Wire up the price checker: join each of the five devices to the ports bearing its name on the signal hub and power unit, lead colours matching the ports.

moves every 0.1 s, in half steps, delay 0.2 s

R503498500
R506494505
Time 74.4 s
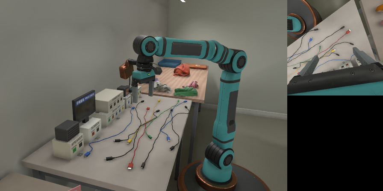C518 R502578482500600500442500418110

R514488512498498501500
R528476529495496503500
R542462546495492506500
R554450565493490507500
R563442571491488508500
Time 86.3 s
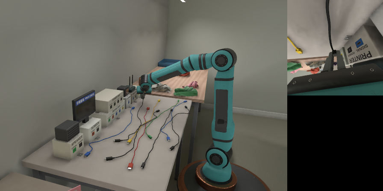C518 R501635667488571570402500482011

R517492499500456500500
R519496501500456500500
R519502502500458500500
R515502502500460500500
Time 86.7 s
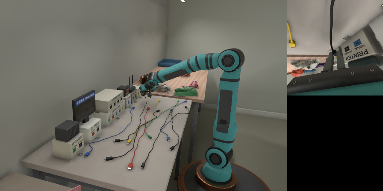C518 R503632667469571564410500456011

R511504502500462500500
R503506502500464500500
R499506504500464500500
R494506503500464500500
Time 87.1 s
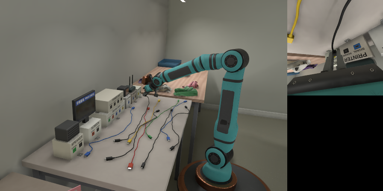C518 R506633668454571554424500435011

R489508503501462501500
R481508503501460502500
R477510503501458502500
R474508505501460502500
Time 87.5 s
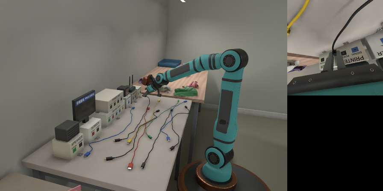C518 R505635669444571543440500420011

R474508503501464502500
R474506506500470500500
R474504505500474500500
R474504506500482500500
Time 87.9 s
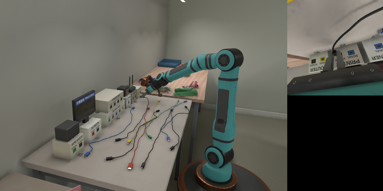C518 R501637670435570528460500408011

R478500503
R486498502
hold
hold
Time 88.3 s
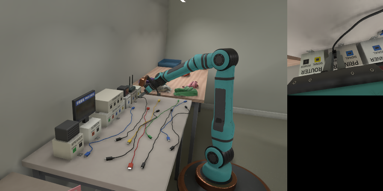C518 R496638671432571520472500404011

hold
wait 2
R498498499
R496496499
R492496500
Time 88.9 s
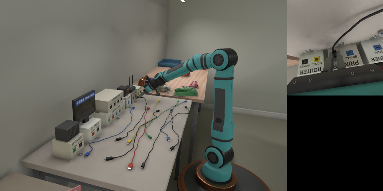C518 R495638671432571520472500404011

R490496501
R488498501
R488498501
R488498503
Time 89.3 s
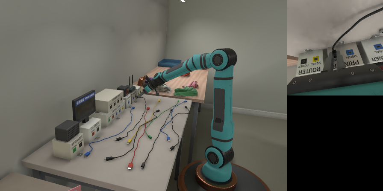C518 R494638671432571520472500404011

R488496503
R487498504
R484498503
R481498506
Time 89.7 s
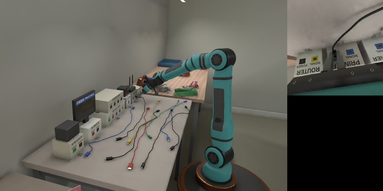C518 R492638672433571520472500404011

R479498506
R479498506
R483498505501500504500
R481498506
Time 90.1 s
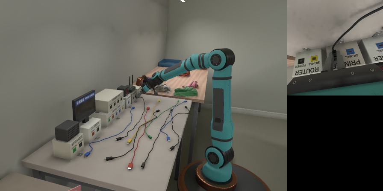C518 R491638672433572520472500404011

R499498498501500502500
hold
hold
hold
hold
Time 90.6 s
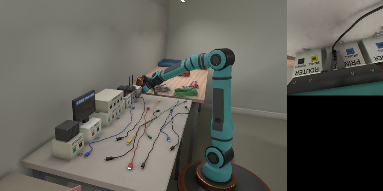C518 R491638672433572520472500404011

hold
R499498498501500504500
hold
hold
hold
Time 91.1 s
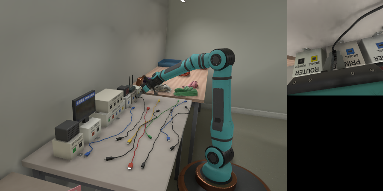C518 R491638672432571520472500404011

R501496498500498500520
hold
hold
hold
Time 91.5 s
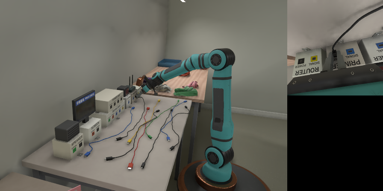C518 R491638672432571520472500404024

hold
R509488495
R519476493
R541454484500496500500
R556440470500490500500
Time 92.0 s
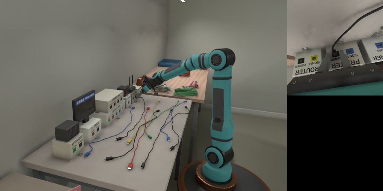C518 R492637672432571519473500404031

R546444433500482500500
R519460398500476500500
R490480375500474500500
R471490367500476500500
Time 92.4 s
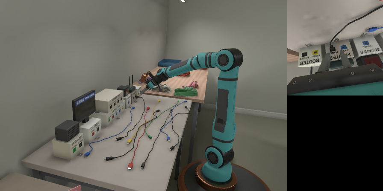C518 R499628665431571515479500402031

R464498366500476500500
R460498366500476500500
R461500365500476500500
R460500366498478500500
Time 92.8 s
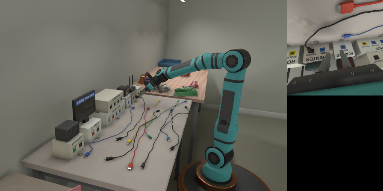C518 R495627642429571505494501400031

R459500364498478500500
R459500365498476500500
R459498366500476500500
R460500366500476500500
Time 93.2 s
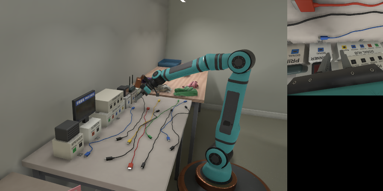C518 R487627618430571495507500400031

R461500366498476502500
R461500366498476502500
R460500365498476502500
R460498365500478500500
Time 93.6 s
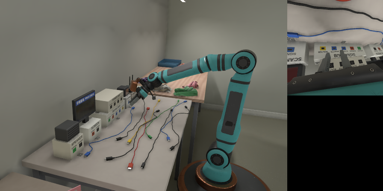C518 R480628595431571485521501402031

R460500367500478500500
R460500366498476499500
R460500366497476501500
R459500366497476501500
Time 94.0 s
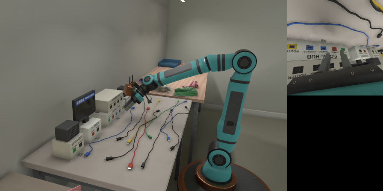C518 R473628572434571477534501406031

R462498366499476502500
R461498367499476502500
R461498365499478502500
R461500366498478499500
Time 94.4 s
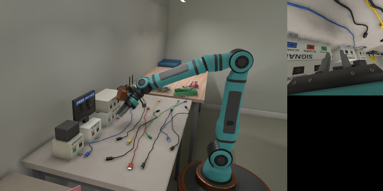C518 R466628548438571467547501412031

R461498367498478499500
R462500368497476501500
R460500368499476502500
R461500366499476502500
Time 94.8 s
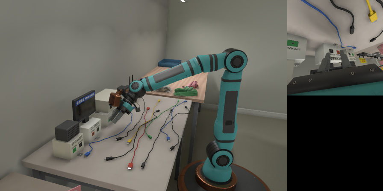C518 R459628525443571459559500419031

R462498366499478502500
R464498371497478500500
R466498384497480500500
R471498401497482500500
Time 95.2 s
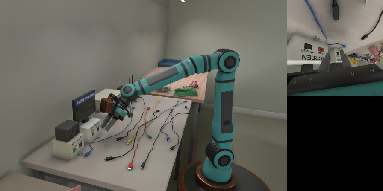C518 R452629502449571452569501428031

R479498426500486500500
R487498453
R495496476498496501500
hold
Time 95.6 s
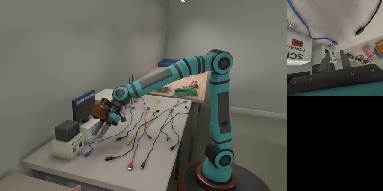C518 R447629486454571447576500435031

hold
hold
hold
hold
hold
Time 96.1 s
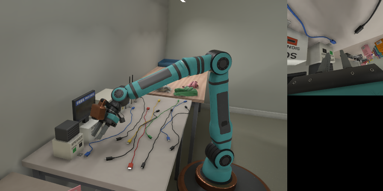C518 R447629484455571445577500436031

R503496503
hold
hold
R503496500
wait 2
R498504494
R490514488500502500500
R478530477500504500500
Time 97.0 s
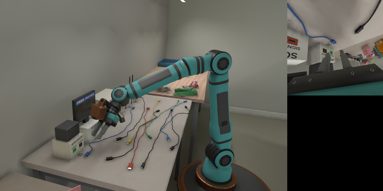C518 R447629484455571445577500436031

R467542467500506500500
R465552462500506500500
R467552465500506500500
R476550476500506500500
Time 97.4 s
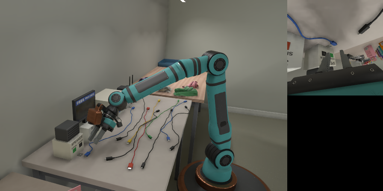C518 R442635479454571447575500434031

R487542485
R496532493
R501520499
hold
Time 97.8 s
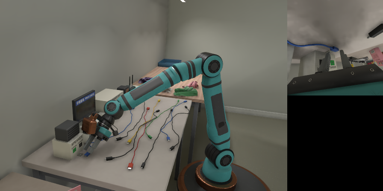C518 R438644475452571448573500432031

R501502501
hold
hold
R503496500501500501469
hold
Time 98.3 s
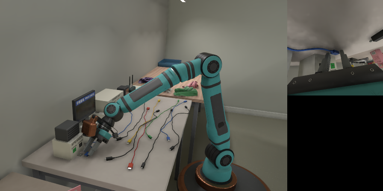C518 R438646475452571448573500432031

hold
hold
R503492500
R504480502
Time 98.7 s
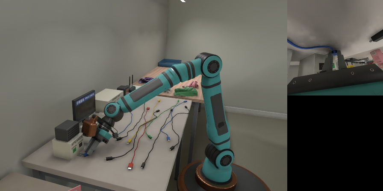C518 R438646475452571449573500432015

R504458502500502500500
R504432504500506500500
R507408510499514501500
R511388520499522501500
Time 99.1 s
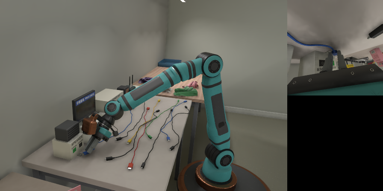C518 R438642475452571449573500431015

R523400545500530500500
R534428578500532500500
R543466604500532500500
R549492618500532500500
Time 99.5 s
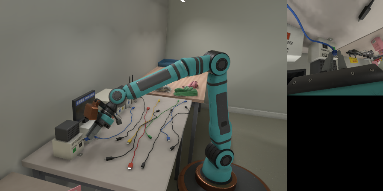C518 R440625480445571456563500422015

R551506620502530501500
R550510623502530501500
R551512622502528501500
R550512624500528500500
